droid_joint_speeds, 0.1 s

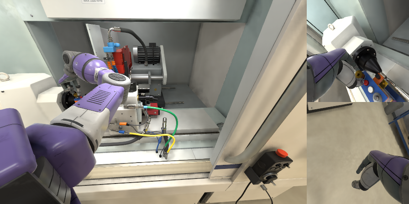R joints -26 11 12 86 -5 -51 33, 60 -372 640, -48 4 -88, 68 -62 -39, 13, tips 14 27 125, 15 67 125, 6 43 74, -10 40 66. L joints 94 29 74 70 -92 -71 18, 230 748 1183, 0 -1 -100, 42 -91 1, 11, tips 15 -28 124, 15 -64 126, 6 -44 68, -10 -40 59. Torso joints 538. Base. Head 37 31. Camera 76 54 1456, 68 52 -52, 60 -80 0

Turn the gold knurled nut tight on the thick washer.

[0.00, -0.01, 0.00, 0.01, -0.01, 0.00, 0.00, 0.87, 0.000, 0.000, 0.000, 0.000, 0.000, 0.000, 0.000, 0.000, 0.000, 0.000, 0.000, 0.000, 0.41, 0.13, 0.30, 0.33, 0.98, 0.04, -2.57, 1.00, 0.000, 0.000, 0.000, 0.000, 0.000, 0.000, 0.000, 0.000, 0.000, 0.000, 0.000, 0.000, 0.000, 0.000, 0.000, 0.00, 0.00, 0.00]
